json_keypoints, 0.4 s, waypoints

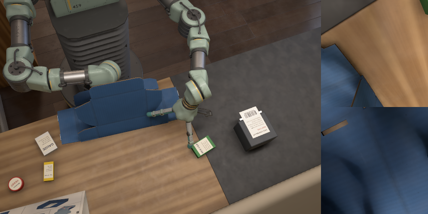R 491 -30 852, 2 1 -100, -48 88 0, 142, tips 0 -87 144, 69 42 147, -77 39 145. L 672 170 881, 7 -25 -97, 100 3 6, 142, tips 0 109 127, 95 -55 129, -101 -59 123. Base. Camera 1010 -112 2024, -34 20 -92, 37 93 6
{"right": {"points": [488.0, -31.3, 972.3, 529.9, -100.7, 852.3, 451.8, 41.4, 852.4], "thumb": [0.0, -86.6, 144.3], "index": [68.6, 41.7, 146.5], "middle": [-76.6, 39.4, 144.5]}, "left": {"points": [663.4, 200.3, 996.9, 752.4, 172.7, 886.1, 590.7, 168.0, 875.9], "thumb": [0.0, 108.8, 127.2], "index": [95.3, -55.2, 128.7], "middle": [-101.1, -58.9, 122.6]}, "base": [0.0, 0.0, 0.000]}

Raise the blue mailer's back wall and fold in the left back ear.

{"right": {"points": [488.2, -30.2, 953.4, 527.3, -97.8, 833.0, 447.6, 37.8, 833.7], "thumb": [0.0, -77.1, 148.2], "index": [66.8, 38.2, 147.9], "middle": [-65.5, 38.1, 148.7]}, "left": {"points": [679.4, 168.6, 1023.5, 783.0, 150.7, 923.9, 626.6, 175.0, 888.8], "thumb": [0.0, 108.8, 127.1], "index": [95.7, -54.9, 128.1], "middle": [-105.5, -64.4, 110.3]}, "base": [-0.1, 0.0, 0.000]}
